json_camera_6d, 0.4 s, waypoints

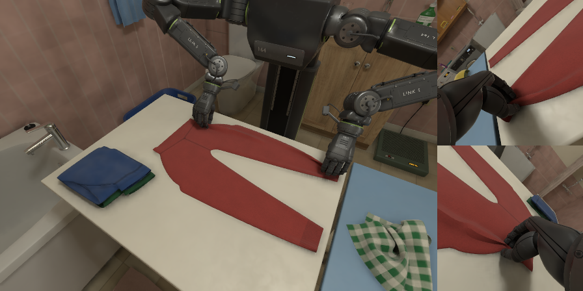R -41 -80 823, 2 71 70, -53 60 -60, 10, tips 13 27 105, 17 50 106, 3 50 105, -10 48 103, -23 51 92. L 322 66 669, 1 71 71, 53 -60 60, 12, tips 13 -26 105, 17 -50 106, 3 -50 105, -10 -48 102, -24 -51 92. Base. Camera 540, -2 -71 -71
{"right": {"position": [-0.041, -0.080, 0.823], "rotation": [0.847, 0.364, -0.387, -0.531, 0.601, -0.598], "gripper": 0.010, "thumb": [0.013, 0.027, 0.105], "index": [0.017, 0.050, 0.106], "middle": [0.003, 0.050, 0.105], "ring": [-0.010, 0.048, 0.103], "little": [-0.023, 0.051, 0.092]}, "left": {"position": [0.322, 0.066, 0.669], "rotation": [-0.850, -0.367, 0.377, 0.526, -0.603, 0.599], "gripper": 0.012, "thumb": [0.013, -0.026, 0.105], "index": [0.017, -0.050, 0.106], "middle": [0.003, -0.050, 0.105], "ring": [-0.010, -0.048, 0.102], "little": [-0.024, -0.051, 0.092]}, "base": [0.000, 0.000, 0.000]}

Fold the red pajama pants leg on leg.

{"right": {"position": [-0.043, -0.077, 0.823], "rotation": [0.844, 0.368, -0.390, -0.536, 0.604, -0.590], "gripper": 0.000, "thumb": [0.013, 0.037, 0.104], "index": [0.017, 0.040, 0.105], "middle": [0.003, 0.042, 0.105], "ring": [-0.011, 0.039, 0.102], "little": [-0.023, 0.042, 0.092]}, "left": {"position": [0.320, 0.069, 0.669], "rotation": [-0.845, -0.371, 0.385, 0.535, -0.603, 0.592], "gripper": 0.000, "thumb": [0.013, -0.035, 0.105], "index": [0.017, -0.041, 0.105], "middle": [0.003, -0.043, 0.105], "ring": [-0.010, -0.039, 0.102], "little": [-0.023, -0.041, 0.092]}, "base": [0.000, 0.000, 0.001]}
